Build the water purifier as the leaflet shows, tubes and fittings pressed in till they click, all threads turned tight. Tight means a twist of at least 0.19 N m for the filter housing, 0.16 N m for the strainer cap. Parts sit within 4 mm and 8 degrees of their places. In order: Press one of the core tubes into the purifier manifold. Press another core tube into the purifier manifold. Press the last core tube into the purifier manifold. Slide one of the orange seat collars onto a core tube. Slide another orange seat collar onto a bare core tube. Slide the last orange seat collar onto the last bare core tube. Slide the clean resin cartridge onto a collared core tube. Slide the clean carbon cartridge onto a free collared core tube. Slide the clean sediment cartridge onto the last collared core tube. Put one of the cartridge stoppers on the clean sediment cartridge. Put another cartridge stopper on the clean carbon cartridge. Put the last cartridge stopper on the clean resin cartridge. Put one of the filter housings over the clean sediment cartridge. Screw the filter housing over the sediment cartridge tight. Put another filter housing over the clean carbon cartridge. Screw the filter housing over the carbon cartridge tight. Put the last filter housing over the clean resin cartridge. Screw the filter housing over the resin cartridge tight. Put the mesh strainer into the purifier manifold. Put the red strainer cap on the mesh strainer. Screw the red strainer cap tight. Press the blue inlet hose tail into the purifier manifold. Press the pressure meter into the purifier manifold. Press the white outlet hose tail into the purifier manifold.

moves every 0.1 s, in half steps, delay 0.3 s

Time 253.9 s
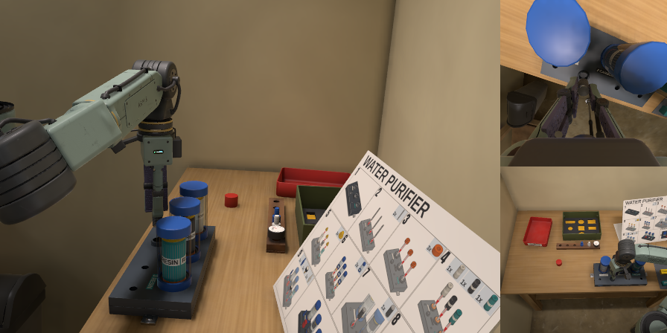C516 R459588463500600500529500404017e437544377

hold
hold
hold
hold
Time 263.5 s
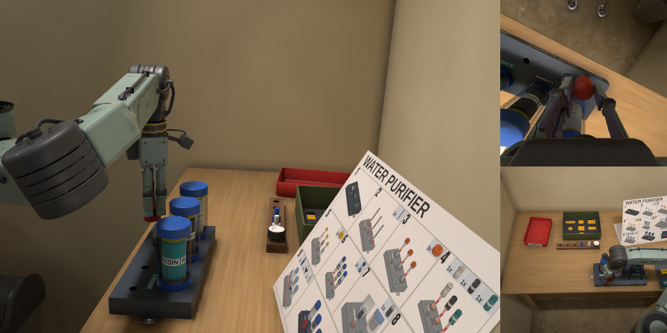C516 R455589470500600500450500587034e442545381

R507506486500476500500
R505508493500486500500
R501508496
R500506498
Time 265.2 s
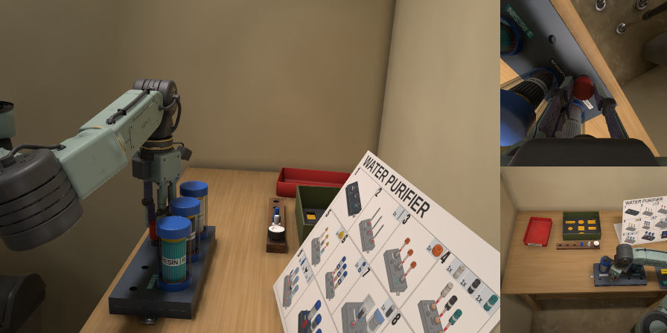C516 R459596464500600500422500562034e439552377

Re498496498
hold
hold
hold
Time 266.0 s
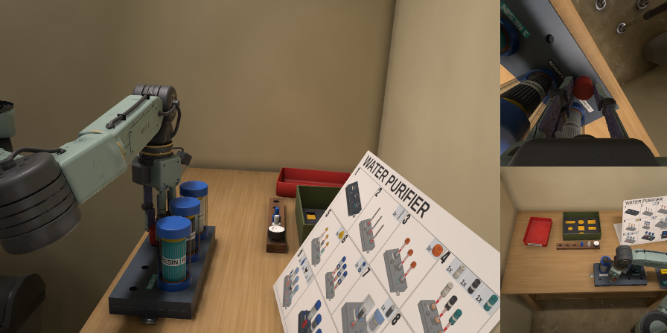C516 R459598464500600500423500563034e439552376

R500504500500624502500
R500504500500628502500e478442502
R500504500500630502500
R500504500500628502500e486466503
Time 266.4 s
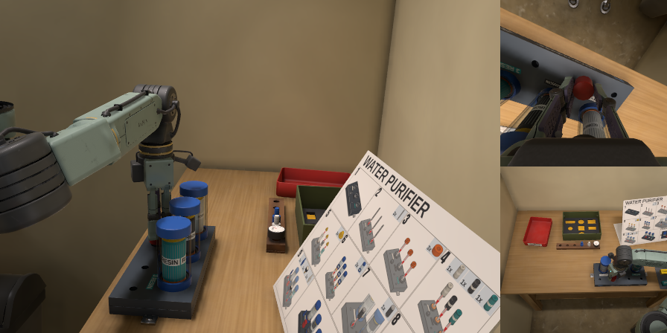C516 R459598463500600500488500599034e435543376

R500504500500628500500e492482502
R500504500500628500500e496492501
R500504500500628502500e496492501
R500504500502628502500e500506498
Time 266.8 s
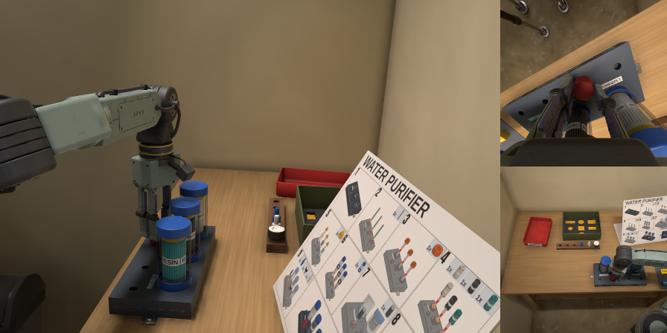C516 R459598463500600500562500579034e433536377

R500504500502628500500e498500500
R500504500500628502500e502506500
R500504500500624502500e502506500
R500504502500626500500e504504499
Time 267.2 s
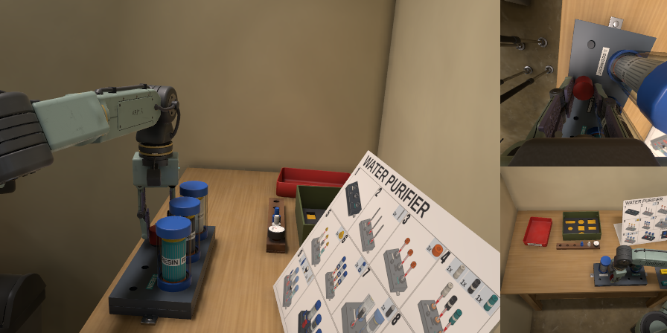C516 R459598463500600500600500500034e432535377

R500504502500630500500e502498500
R500504502502626502500e498496500
R500504502502628502500e500504498
R500504502502626500500e498500500
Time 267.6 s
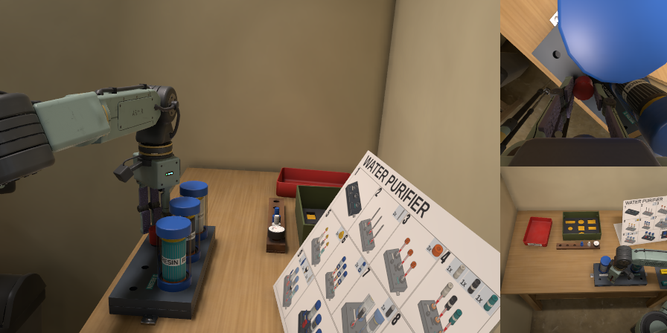C516 R459598463500600500555500416034e432535377

R500504500502626500500e500508498
R502504500502626500500e500506498
R502504500502626500500e502508498
R502504502502624500500
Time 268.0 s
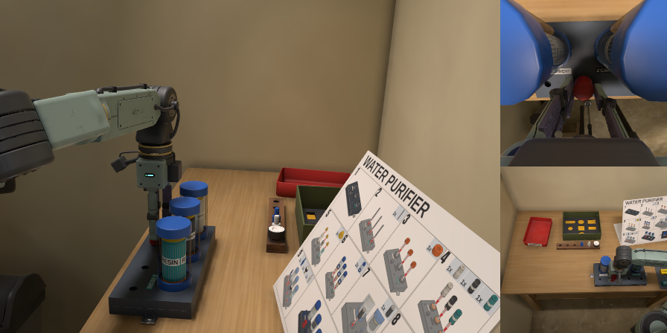C516 R459598463500600500480500402034e432534377

R502504502502604500500
R502504500502580500500
R502504500502546500500
R502502500500520500500
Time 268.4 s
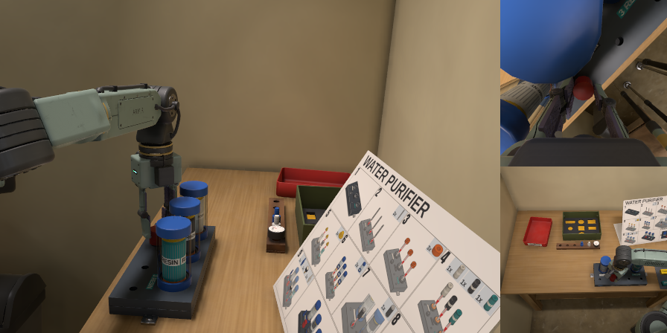C516 R459598463500600500409500458034e431532378

hold
hold
R502502500500500500510
R502502500500500500509
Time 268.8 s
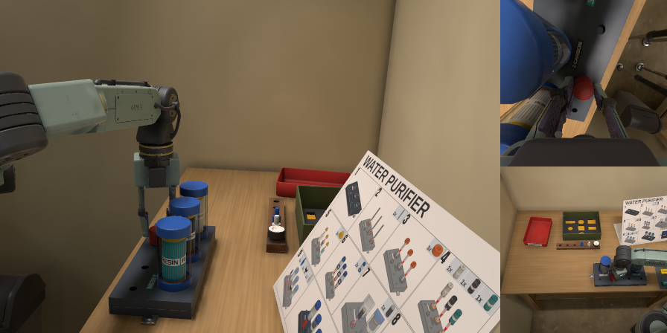C516 R459598463500600500402500478034e430530378

hold
hold
R500500500500496500500
R500500500500474500500
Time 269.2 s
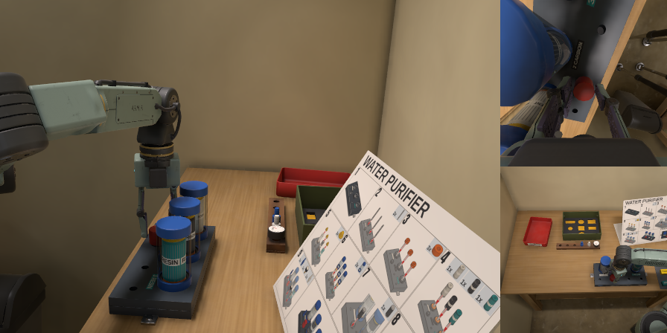C516 R459599463500600500402500478043e430530378

R500500500502444498500
R500500500502416498500e511538492
R498500500500396500500
R500500500498386500500
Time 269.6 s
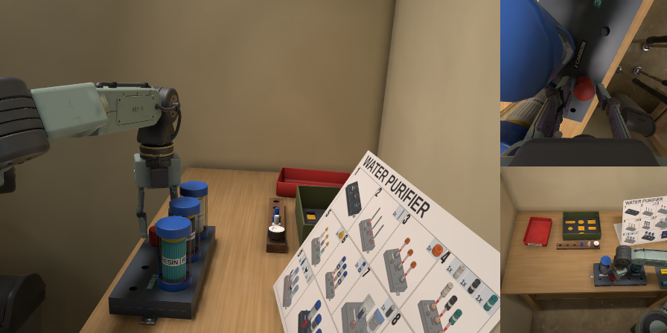C516 R459599463500600500408500460043e431533377

R500502500500384500500e520550498
R500502500500384500500
R500500500500382498500
R500500502500384498500e517544503
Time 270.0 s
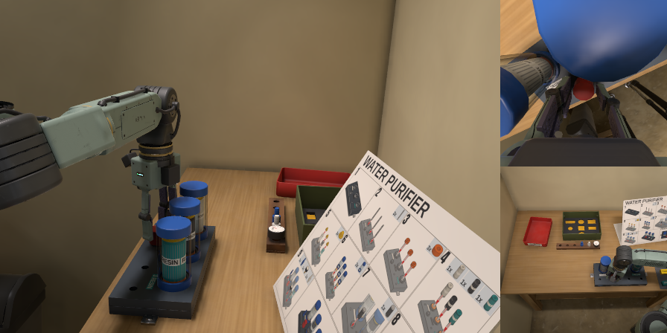C516 R459599463500600501462501407043e435543376

R500500500498384498500
R500500500498382500500e507510503
R500500500500382500500e503504504
R500500500500382500500e498494498
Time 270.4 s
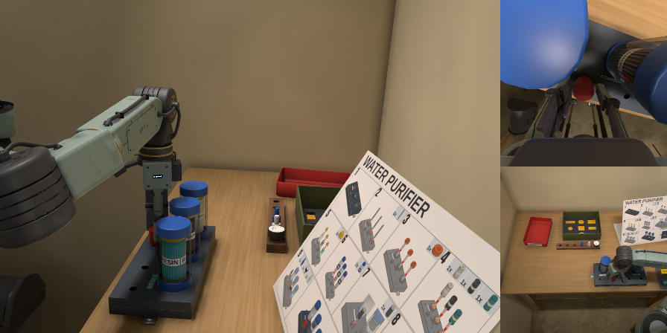C516 R459599463500600501533501406043e438550376

R500500500500384498500e500498502
R500500500500382498500e500502498
R500500500500382500500e500500500
R500500500500382500500e502506502
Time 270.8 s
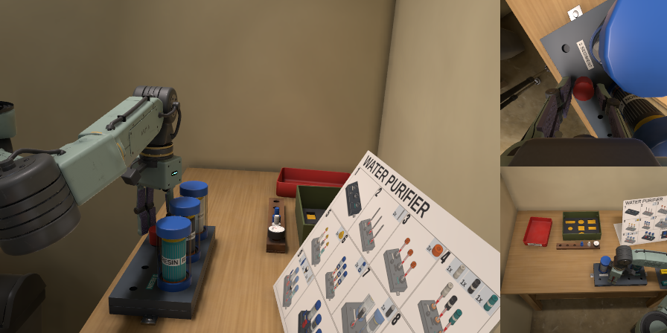C516 R459599463500600500592500462043e439553376

R500500500500384500500e498492500
R500500500500382500500e500500498
R500500500500382498500e500498502
R500500502500384498500e502502502
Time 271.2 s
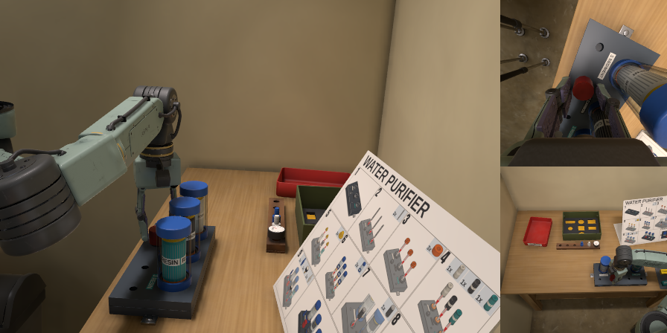C516 R459599463500600501586500551043e439553376

R500500500500382500500e502504502
R500498500500384500500e497496496
R500500500500384500500e498494498
R498500500500382500500e495488497
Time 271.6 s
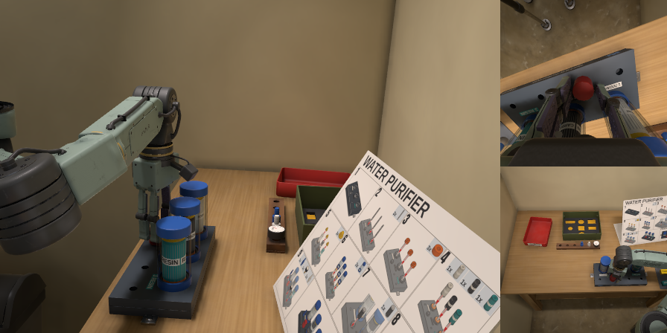C516 R459599464500600500529500596043e439553376

R500500500500384500500e502508500
R500498500500400500500
R500500500500424500482e508526500
R500500500500456500500
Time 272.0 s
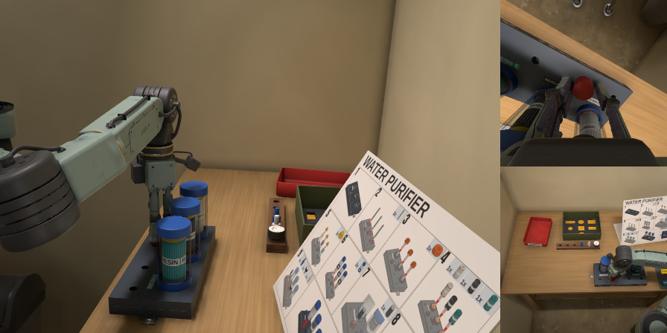C516 R459599464500600500450500586043e439552376

hold
hold
hold
hold
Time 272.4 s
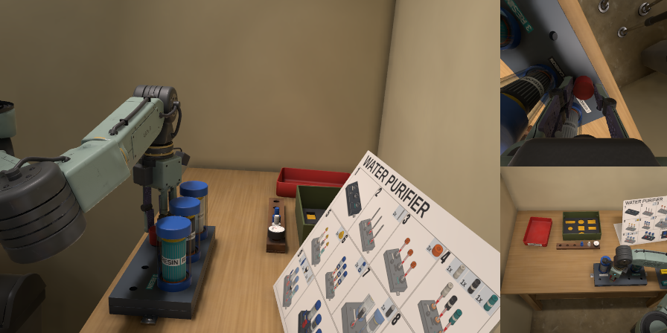C516 R459598464500600500416500555034e440556377

R500502500500504500500
R500502500500528500500
R500502500500556500500
R500502500500586500500e487466495
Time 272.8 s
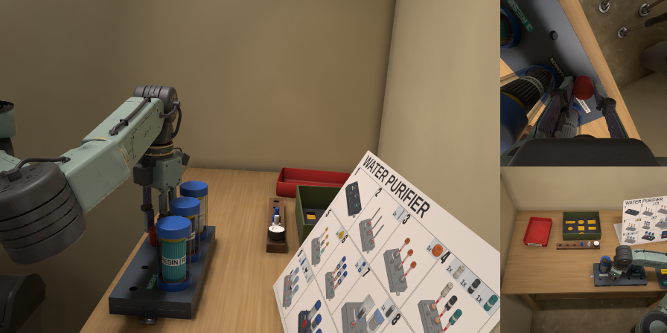C516 R459598464500600500417499556034e440556377

R500502500500606500500
R500502500500616500500e481448498
R500502500500618500500
R500502500500616500500e482450500
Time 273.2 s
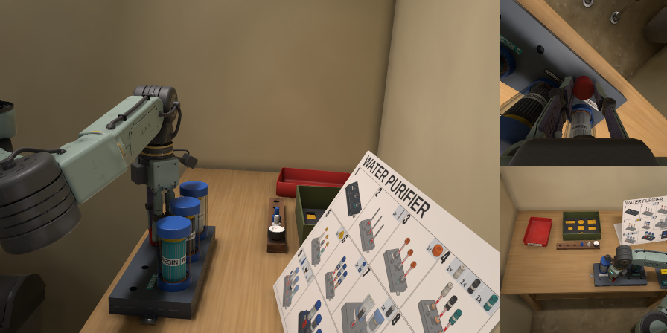C516 R459598464500600501448499586034e439552376

R500502500500618502500
R500502500500618502500e478446504
R500502500500616502500e487466505
R500502500500618500500e493482504
